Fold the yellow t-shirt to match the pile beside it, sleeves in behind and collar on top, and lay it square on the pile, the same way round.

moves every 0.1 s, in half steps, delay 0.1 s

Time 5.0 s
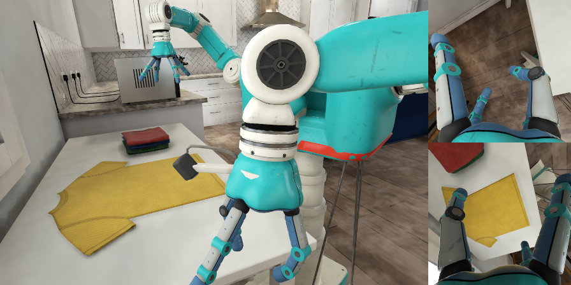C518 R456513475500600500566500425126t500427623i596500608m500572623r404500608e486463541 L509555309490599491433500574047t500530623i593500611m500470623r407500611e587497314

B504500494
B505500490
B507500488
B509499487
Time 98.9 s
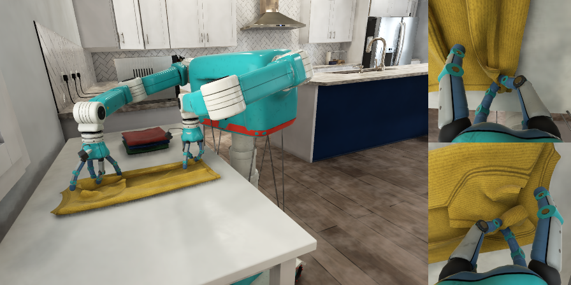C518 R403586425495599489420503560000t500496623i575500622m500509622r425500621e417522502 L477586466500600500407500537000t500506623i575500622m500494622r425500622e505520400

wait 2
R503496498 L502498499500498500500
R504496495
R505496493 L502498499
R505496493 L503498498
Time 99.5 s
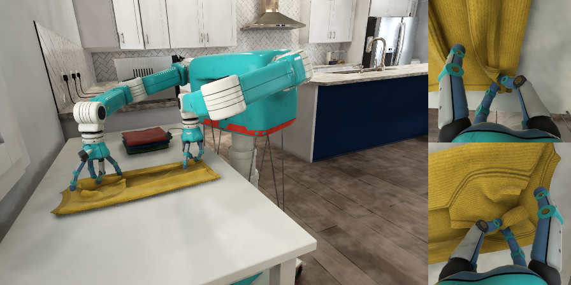C518 R404585424495599489420503560000t500496623i575500622m500509622r425500621e417522501 L477586466500600500407500536000t500506623i575500622m500494622r425500622e505520400

R507496492
R506496494 L502498499
R503496496
R502498499
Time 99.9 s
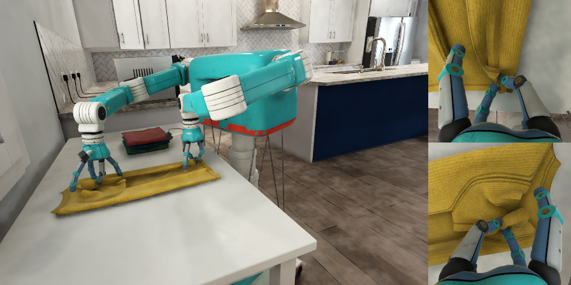C518 R404585422495599489420503561000t500496623i575500622m500509622r425500621e419522499 L477586465500600500407500536000t500506623i575500622m500494622r425500622e505520399

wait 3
Rt500529474m500462463 Lm500537462
R501496502t500519483i506500498m500472476r495500498 Lt500481484i505500497m500527476r494500497
Rt500495496i515500492m500496494r487500493 Lt500503496i513500493m500502494r488500494
Rt500480500i515500491m500516501r484500490 Lt500519500i516500491m500481501r484500490
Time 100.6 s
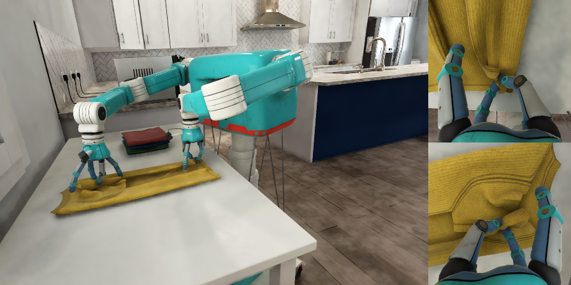C518 R405586422495599489420503560000t500495623i579500620m500509622r422500621e419522499 L477586465500600500407500536000t500507622i578500621m500494621r422500621e505520399

Rt500476501i515500489m500521502r486500491 Lt500522501m500477502r485500490
Rt500479502m500521504r489500492 Lt500520503i509500493m500477504r490500492
Rt500492500m500510501 Lt500507501i506500495m500489502r494500495
Rt500499500m500503500r498500498 Lm500497501
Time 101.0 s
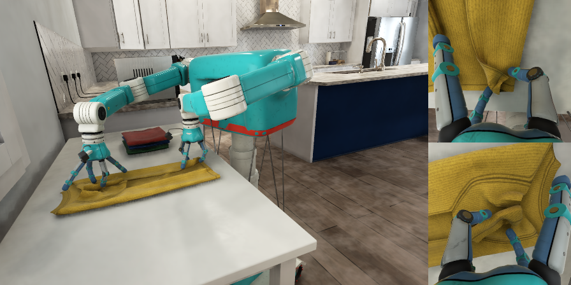C518 R405585422495599489420503560042t500471623i595500610m500527623r405500610e419522499 L477586465500600500407500536043t500529623i593500612m500473623r406500610e505520399

Lm500502500
Lt500495498m500509497r501500501
L502496499t500490497i497500503m500515495r505500504
R503496498 L505496497t500492498i494500505m500511496
R507496496 L508498498t500497500i494500505m500504499r505500504
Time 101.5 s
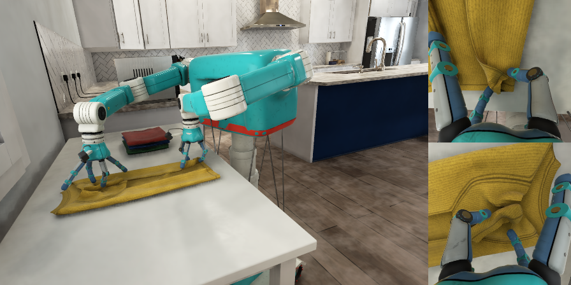C518 R405585422495599489420503560043t500472623i596500608m500528623r404500609e419522499 L477586465500600500407500536032t500524621i595500609m500479621r406500610e505520399

R507498496 L508498498t500507502i503500497m500489503r496500497
R507498496 L508498498m500488504
R507496496 L507498496
R507496496 L507498496t500502501m500496501
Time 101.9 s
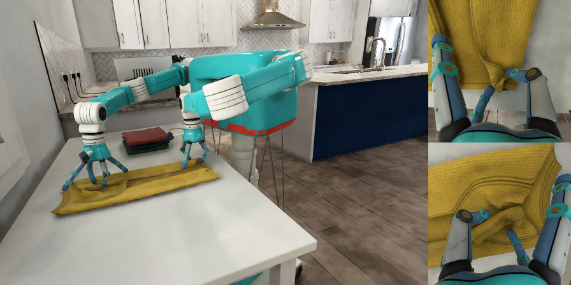C518 R406586421495599489420503560043t500472623i596500608m500528623r404500609e420522498 L478586464500600500407500536036t500526622i594500611m500476622r406500610e506520398

R507498496 L508498498r499500499
R507498496 L508498498
R506496494 L509498495
R506496494 L509496495
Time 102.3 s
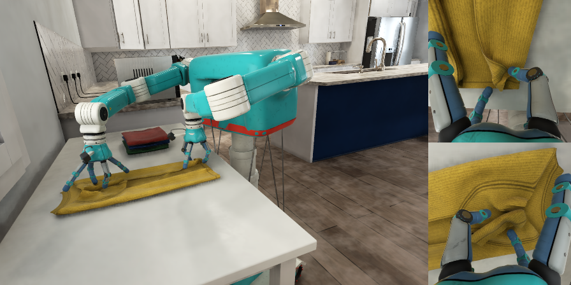C518 R407586420495599489420503560043t500472623i596500608m500528623r404500609e421522497 L480586463500600500407500536042t500528623i596500608m500472623r404500609e507520397

R509496495 L508496498
R507498496 L508498498
R507498496 L508498498
R507496496 L508498498
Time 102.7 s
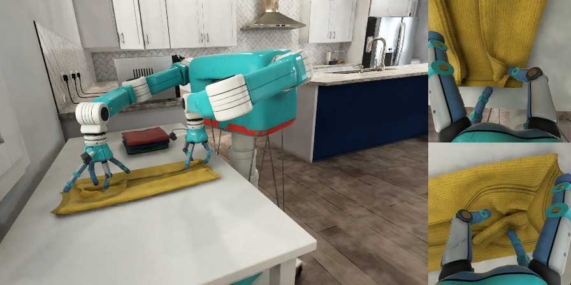C518 R408586419495599489420503560043t500472623i596500608m500528623r404500609e423522495 L481586462500600500407500536042t500528623i596500608m500472623r405500610e508520396

hold
hold
hold
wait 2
R505498497498500501500 L503498498
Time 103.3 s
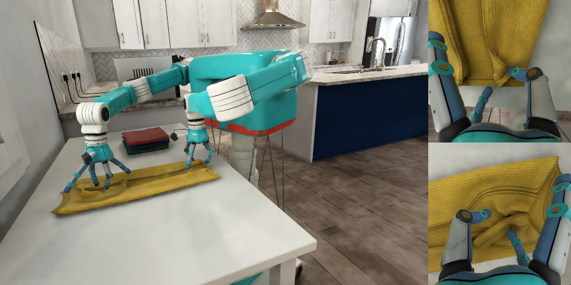C518 R409585418495599489420503560043t500472623i596500608m500528623r404500609e424522495 L482586462500600500407500536042t500528623i596500608m500472623r405500610e509520396

R508498493 L507500496
R511498491497500499500 L509504495
R512496489 L509504495
R512496489497500499500 L510502494
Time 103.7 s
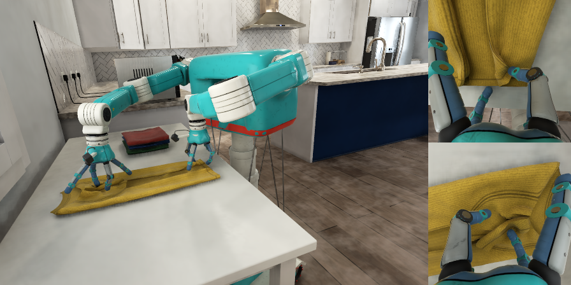C518 R411586416495599488420504560043t500472623i596500608m500528623r404500609e425522494 L483587461500600500407500536042t500528623i596500608m500472623r405500610e510520395

R514496488 L513500490
R516498487497500499500 L513498490
R515498485497500499500 L515498489
R515496485497500499500 L516498491
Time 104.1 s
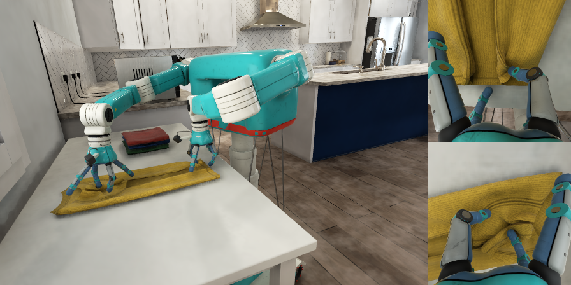C518 R413586413496599486420505560043t500472623i596500608m500528623r404500609e428522492 L486587459500600500407500536042t500528623i596500608m500472623r405500610e512520393

R516496484497500499500 L516498489
R515498485496500500500 L516498489
R515498485496500500500 L518498488
R513498486497500499500 L518496488
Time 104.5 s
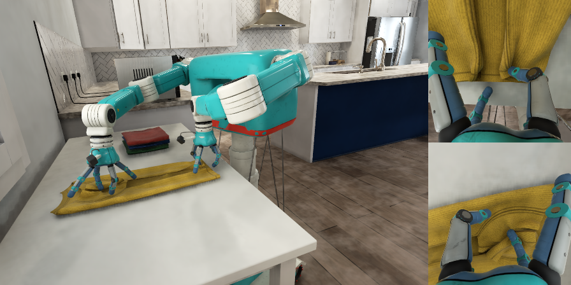C518 R416586410496599484421507560043t500472623i596500608m500528623r404500609e432522489 L489587456500600500407500536042t500528623i596500608m500472623r405500610e515520390

R514496488497500499500 L516496489
R514496488497500499500 L516498489
R512498489497500499500 L515498489
R510498490497500499500 L513498490
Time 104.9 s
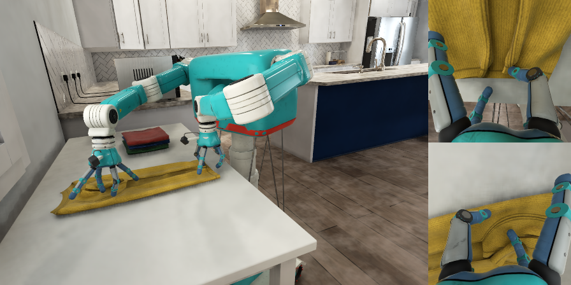C518 R419586407497598482421509560043t500472623i596500608m500528623r404500609e436521487 L492587454500600500407500536042t500528623i596500608m500472623r405500610e518520387

R510496492 L511498491
hold
hold
hold
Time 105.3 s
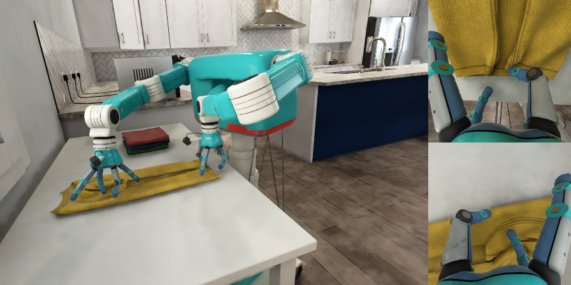C518 R420586406498598481421510560043t500472623i596500608m500528623r404500609e439521485 L494587452500600500407500536042t500528623i596500608m500472623r405500610e521519386

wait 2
R504488503500502500500t500494500m500506500 L503492501t500506500m500493500
R504480507500506500500 L503486498
R503474510500510500500t500495500 L503482498t500505500
R506472510500512500500 L502480499
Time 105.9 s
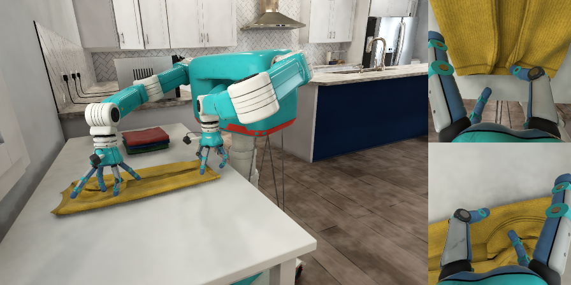C518 R421584406497598481422510562051t500468623i596500608m500532623r404500609e436520486 L494586452500600500407500536051t500532623i596500608m500468623r405500610e521519385

R507470512500514500500 L502478499
R506470515500516500500 L503480496
R508472518500518500500 L503482496
R511476519500518500500 L503484496
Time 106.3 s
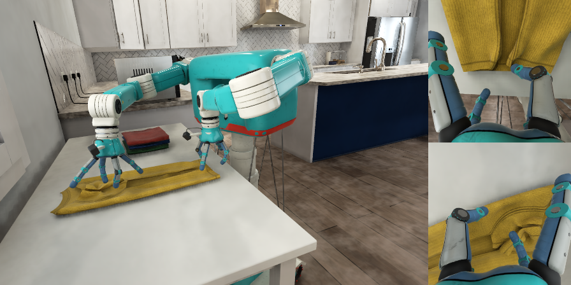C518 R422578408495598482429510570055t500466623i596500608m500534623r404500609e429518490 L495582451500600500407500536055t500534623i596500608m500466623r405500610e521516385

R510482522500520500500 L503488496
R509486525499522498500 L502494495
R511488528501524497500 L502496492
R513488532503524498500e479504521 L502498492500498500500
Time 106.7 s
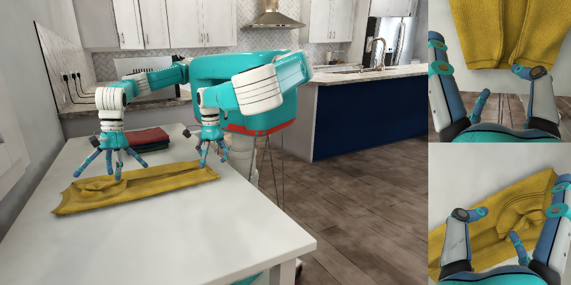C518 R423574412493598482440510579055t500466623i596500608m500534623r404500609e423517495 L495580450500600500407500536055t500534623i596500608m500465623r405500610e523514384

R514490533503524498500e481510520 L502498492501496502500
R512490537501526497500e476506523 L500498491500494500500
R513488541501528497500 L499496489498492501500
R515490544503530496500 L498496488498492501500
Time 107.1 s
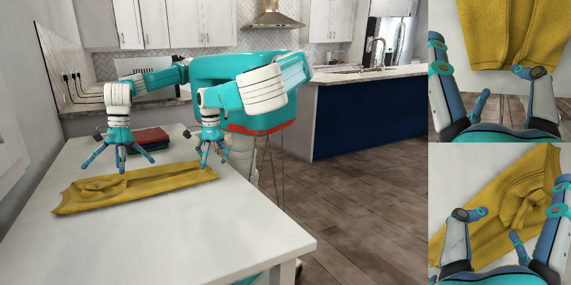C518 R426572419491598485457510590055t500466623i596500608m500534623r404500609e418518499 L495580448500600500406500534055t500534623i596500608m500465623r405500610e525514382

R516490546504530495500 L499498487500490500500
R514490550504530495500 L498498488500490500500
R515492551504530495500 L497498486500490500500
R516494553503530494500 L497498486500488500500
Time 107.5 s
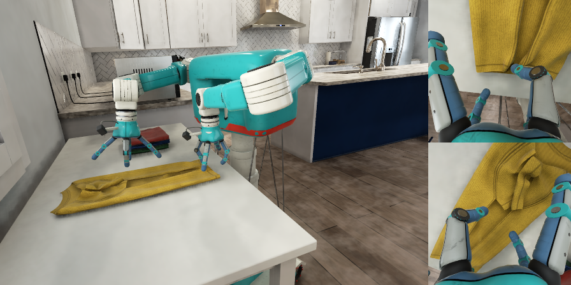C518 R429570429491599489478509597055t500466623i596500608m500534623r404500609e413518505 L494580445500600500404500527055t500534623i596500608m500465623r405500610e527514381

R516494553503532494500 L497498483500486500500
R516494553504532495500 L496496484500486500500e510492494
R516494553504530495500 L495496487500488500500
R516494553503528494500 L496498484500486500500
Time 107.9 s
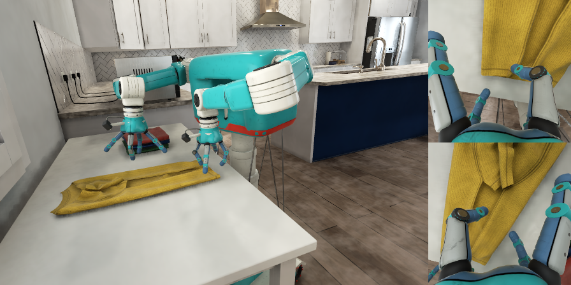C518 R432570441493600493502507600055t500466623i596500608m500534623r404500609e408520512 L493580441500600500402500518055t500534623i596500608m500465623r405500610e530513380

R514496554505528493500 L496498484500486500500
R513498552506528494500 L497498486500488500500
R513498548504526495500 L495496487498488501500
R514498545503524496500 L495496487498488501500
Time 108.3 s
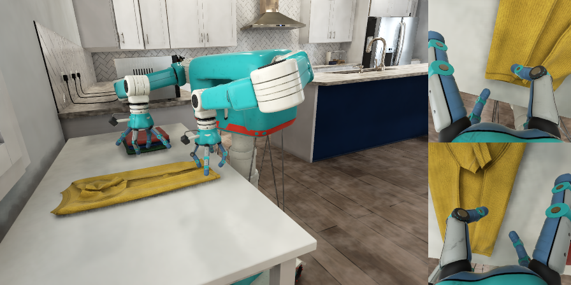C518 R435569452497600497524504597055t500466623i596500608m500534623r404500609e404522518 L492580438500600500400500508055t500534623i596500608m500465623r405500610e532512379

R513496541503522496500 L496496489500490500500
R511498535503518496500 L497498490500492500500
R505498522503510496500 L500498496500494500500
hold
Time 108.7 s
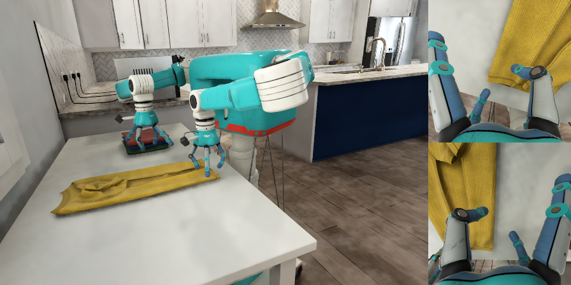C518 R437569461499600499539501592055t500466623i596500608m500534623r404500609e402523524 L491580435500600500400500500055t500534623i596500608m500465623r405500610e534512378

R503498501500500500500
hold
R499496498500502500500
R484498488498508501500
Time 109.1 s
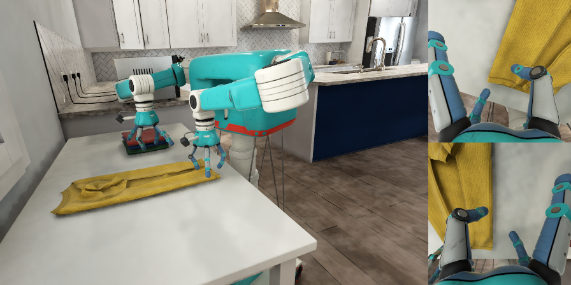C518 R437569462500600500541500591055t500466623i596500608m500534623r404500609e402524524 L491580435500600500400500499055t500534623i596500608m500465623r405500610e534512378

R468500476497514502500
R459500468497518502500 L500498500
R454500464497522502500
R451502461497524502500
